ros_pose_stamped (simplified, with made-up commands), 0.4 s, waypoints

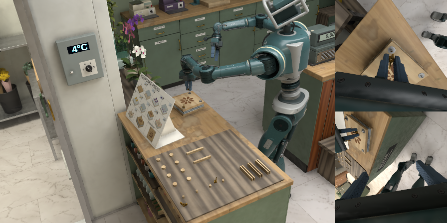R 526 -93 1070, -16 55 -82, 19 -80 -57, 110. L 569 184 957, 1 0 -100, -100 -6 -1, 13. Base. Camera -494 1814 2034, 51 -67 -54, -82 -56 -9
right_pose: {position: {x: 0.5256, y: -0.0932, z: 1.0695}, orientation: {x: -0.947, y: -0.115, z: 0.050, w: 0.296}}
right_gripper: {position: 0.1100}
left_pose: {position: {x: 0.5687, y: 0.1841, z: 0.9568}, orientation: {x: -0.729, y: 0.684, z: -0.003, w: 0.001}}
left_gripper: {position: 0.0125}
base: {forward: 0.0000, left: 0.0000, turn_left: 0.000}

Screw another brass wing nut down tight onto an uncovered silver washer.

right_pose: {position: {x: 0.5258, y: -0.0933, z: 1.0694}, orientation: {x: -0.947, y: -0.115, z: 0.050, w: 0.296}}
left_pose: {position: {x: 0.5707, y: 0.1754, z: 0.9431}, orientation: {x: -0.729, y: 0.685, z: -0.003, w: 0.001}}
left_gripper: {position: 0.0000}
